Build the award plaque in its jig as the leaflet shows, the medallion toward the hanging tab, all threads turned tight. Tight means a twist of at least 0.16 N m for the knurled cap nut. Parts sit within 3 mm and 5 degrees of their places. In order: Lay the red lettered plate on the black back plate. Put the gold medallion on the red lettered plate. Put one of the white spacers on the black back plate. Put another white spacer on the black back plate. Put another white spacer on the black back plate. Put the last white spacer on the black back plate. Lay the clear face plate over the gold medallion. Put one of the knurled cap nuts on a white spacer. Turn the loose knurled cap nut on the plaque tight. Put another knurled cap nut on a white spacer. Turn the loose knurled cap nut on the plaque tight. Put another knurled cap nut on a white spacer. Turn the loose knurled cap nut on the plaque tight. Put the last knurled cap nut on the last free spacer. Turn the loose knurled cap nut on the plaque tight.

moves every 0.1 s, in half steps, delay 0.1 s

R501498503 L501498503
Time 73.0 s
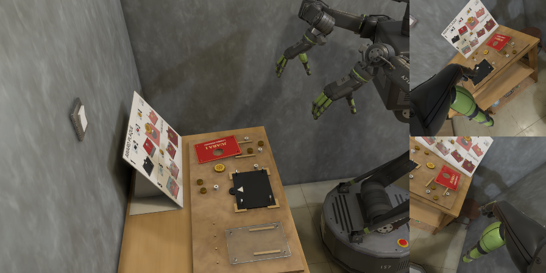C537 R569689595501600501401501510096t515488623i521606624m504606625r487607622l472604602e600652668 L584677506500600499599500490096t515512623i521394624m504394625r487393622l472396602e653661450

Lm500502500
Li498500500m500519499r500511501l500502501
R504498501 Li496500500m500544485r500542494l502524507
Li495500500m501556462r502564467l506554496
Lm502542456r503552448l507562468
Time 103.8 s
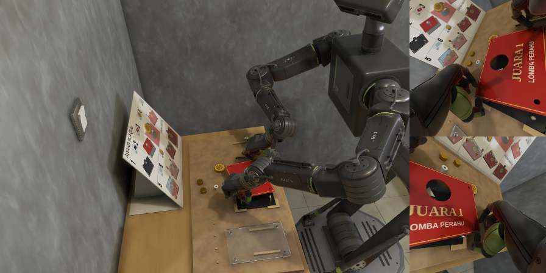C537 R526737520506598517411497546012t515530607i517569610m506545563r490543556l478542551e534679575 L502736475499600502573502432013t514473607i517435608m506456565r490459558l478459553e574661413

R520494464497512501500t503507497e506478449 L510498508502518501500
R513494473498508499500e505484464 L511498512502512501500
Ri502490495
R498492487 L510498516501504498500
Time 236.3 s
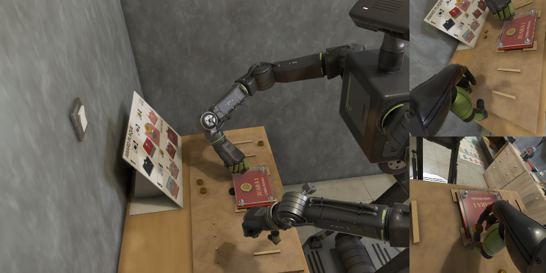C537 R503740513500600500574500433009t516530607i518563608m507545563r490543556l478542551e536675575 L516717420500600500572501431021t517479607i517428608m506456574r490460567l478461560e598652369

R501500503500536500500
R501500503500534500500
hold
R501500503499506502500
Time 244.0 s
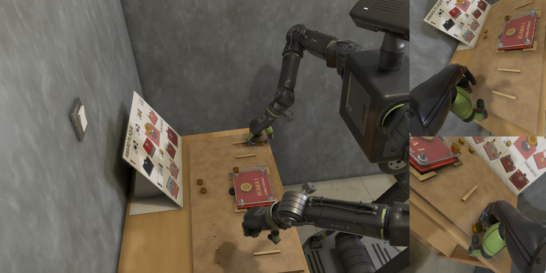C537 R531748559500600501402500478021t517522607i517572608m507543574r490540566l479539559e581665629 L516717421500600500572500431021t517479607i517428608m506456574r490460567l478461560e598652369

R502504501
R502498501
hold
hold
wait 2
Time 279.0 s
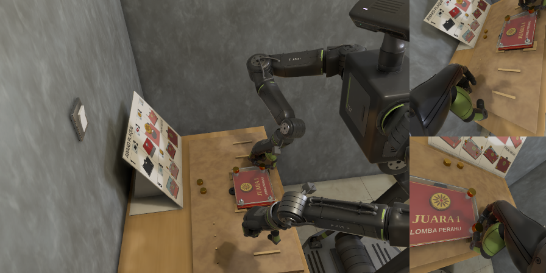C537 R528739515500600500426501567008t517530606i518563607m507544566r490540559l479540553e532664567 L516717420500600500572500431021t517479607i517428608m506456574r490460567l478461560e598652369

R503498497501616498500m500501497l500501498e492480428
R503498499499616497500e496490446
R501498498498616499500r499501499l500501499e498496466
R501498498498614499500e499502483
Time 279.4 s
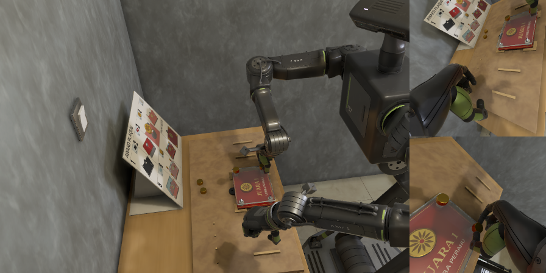C537 R528739515500600500503500600009t517530606i518563608m507545563r490541557l478541551e531662557 L516717420500600500572501431021t517479607i517428608m506456574r490460567l478461560e598652369

R501498498498616499500
R498498499498616499500t501504498r500502499l500501500
R498498499498616499500
R499498502498616499500
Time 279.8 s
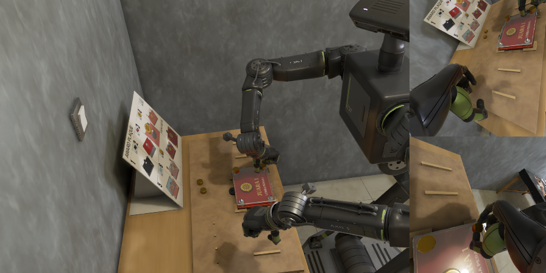C537 R528739514500600500579500562009t518530606i518564608m507545563r490543556l478542551e532666561 L516717420500600500572501431021t517479607i517428608m506456574r490460567l478461560e598652369

R499498502498614499500
R497498503498614499500
R499498504498614499500
R498498506497614501500
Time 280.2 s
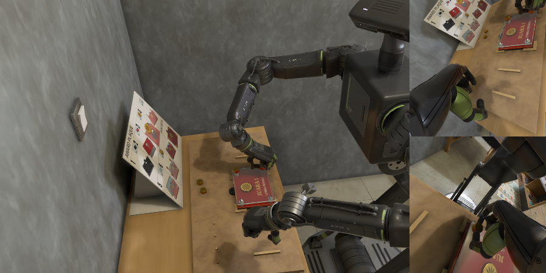C537 R528740514500600500598500480009t518530606i518563608m507545563r490543556l478542551e535669578 L516717420500600500572501431021t517479607i517428608m506456574r490460567l478461560e598652369

R498498506497614501500
R498498506497614501500
R499498504497608501500
R501498504497600501500
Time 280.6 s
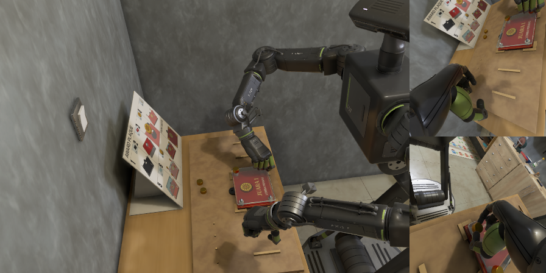C537 R527740515500600501550501413009t518530606i518563608m507545563r490543556l478542551e544668597 L516717420500600500572501431021t517479607i517428608m506456574r490460567l478461560e598652369

R501498503497570501500
R501498503497530501500
hold
hold
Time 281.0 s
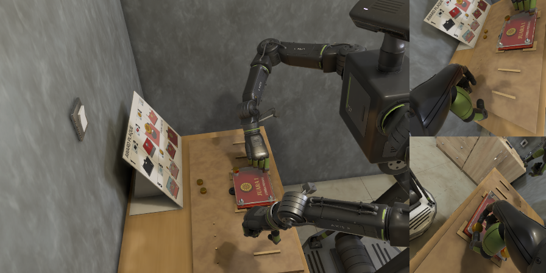C537 R527740515500600500520500402009t518530606i518563608m507545563r490543556l478542551e547665603 L516717420500600500572501431021t517479607i517428608m506456574r490460567l478461560e598652369

hold
R502498501500498500500t500502499i500497499
R501498503500496500500t500499500i500501500
R501496503502480501500t500497501i500503500
R502494501501458503500t500495500i500504500
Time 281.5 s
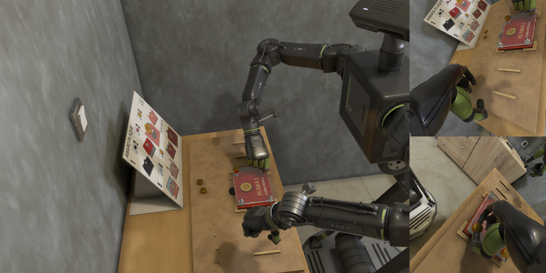C537 R527740515500600500523500403010t518530606i518565608m507545563r490543556l478542551e546666602 L516717420500600500572501431021t517479607i517428608m506456574r490460567l478461560e598652369

R503496499500432500500i500503499
R504496499500408500500i500503500m500500501
R504494499500394500500t499499500i499502500m500499505r500499502l500500503
R504496499502392501500i499501500m500498507r500498506l501498505
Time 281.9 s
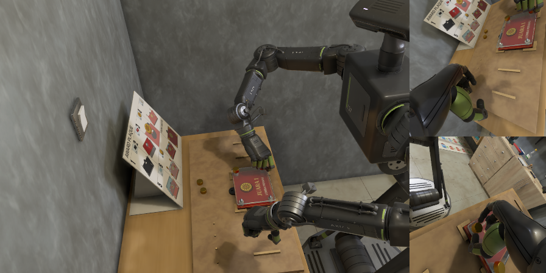C537 R527739515499600500572500431016t518525606i518569608m507545563r490543556l478542551e540669590 L516717420500600500572500431021t517479607i517428608m506456574r490460567l478461560e598652369

R504498499502390501500m500498508r500498504l501497506
R504498499502390501500m500500506r500498506l501499503
R506498502502390501500m500501504r500499505l500500502
R505500504501390503500l500500502e482480420
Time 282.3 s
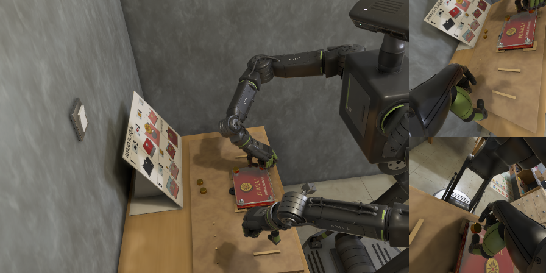C537 R528738514500600499600500506016t517525606i517569608m507543572r490540562l478540557e533669571 L516717420500600500572501431021t517479607i517428608m506456574r490460567l478461560e598652369

R503500503503392503500m500500502l500499503
R503502503503392503500r500500501
R501502503501390503500
R501504503502392501500
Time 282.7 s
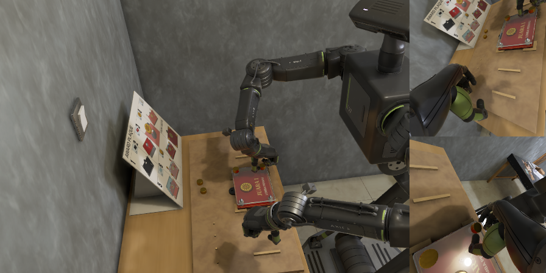C537 R528739514500600499563500578016t517525606i517569608m507543574r490540566l478539560e532665559 L516717420500600500572501431021t517479607i517428608m506456574r490460567l478461560e598652369

R501502503502426501500
R503498503502468501500
hold
hold
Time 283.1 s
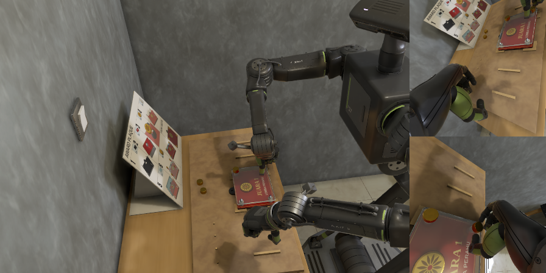C537 R528739515501600500523500597016t517525606i517569608m507543574r490540566l478539560e531663556 L516717420500600500572501431021t517479607i517428608m506456574r490460567l478461560e598652369

Rt500502500i500498500
Rt501505500i501495500
R499498502497502501500
R499498502497504501500i500495500
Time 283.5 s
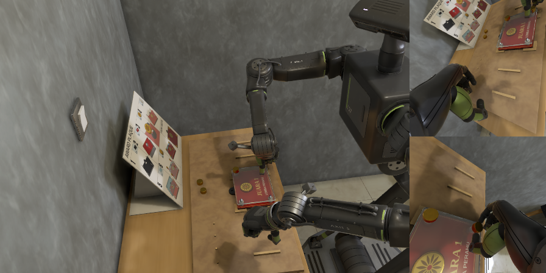C537 R528739515500600500524500597011t517529606i518566608m507543574r490540566l478539560e531663557 L516717420500600500572501431021t517479607i517428608m506456574r490460567l478461560e598652369

R501498503499506502500i500501500
R502498501500520500500t500501500i500501500
R500498500500540500500t499498499i500498499
R501500503500564500500t500500499i501495498m500500498r500500499l501500499
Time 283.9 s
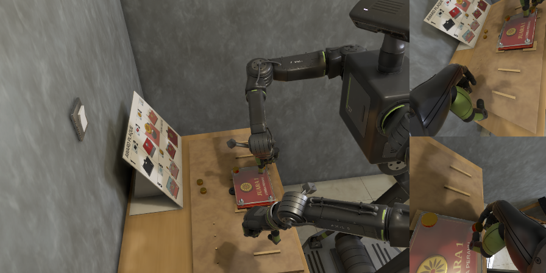C537 R528739514500600500540500592010t518530606i517567608m507543574r490540566l478539560e531664557 L516717420500600500572501431021t517479607i517428608m506456574r490460567l478461560e598652369

R501500503498582499500t500503498i501492497m500500497r500500497l501500497
R500498500498592499500m500500497
R500498500498594499500t501505499i501493498m500500497r500500497
R500496500498566499500m500500497r500500497l501501497
